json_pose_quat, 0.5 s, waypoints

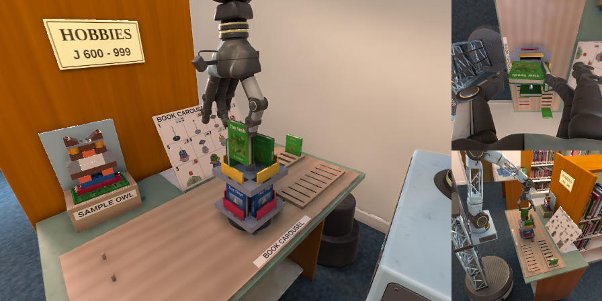R 504 61 329, -3 0 -100, 98 -20 -3, 70, tips 0 -48 176, 30 98 176, 0 45 178, -30 98 176. Camera 182 450 499, 62 -66 -43, -74 -67 -5
{"arm": {"position": [0.504, 0.061, 0.329], "rotation": [0.009, -0.775, -0.632, 0.009], "gripper": 0.070, "thumb": [0.000, -0.048, 0.176], "index": [0.030, 0.098, 0.176], "middle": [0.000, 0.045, 0.178], "ring": [-0.030, 0.098, 0.176]}}

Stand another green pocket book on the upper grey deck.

{"arm": {"position": [0.517, 0.058, 0.313], "rotation": [0.011, -0.756, -0.655, 0.004], "gripper": 0.055, "thumb": [0.000, -0.027, 0.172], "middle": [0.000, 0.014, 0.171]}}
